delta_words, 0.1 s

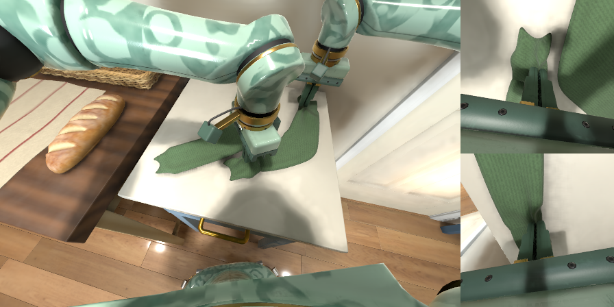R 220 312 385, 1 100 0, -96 0 28, 2. L 41 312 195, 0 100 0, -31 0 95, 2. Base. Head -6 57. Camera 1163, 0 84 54, 100 0 0

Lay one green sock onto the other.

R left 15 up 38 near 1 tipaway 0 close 2 L left 12 up 37 near 2 tipaway 0 close 2 B500500500
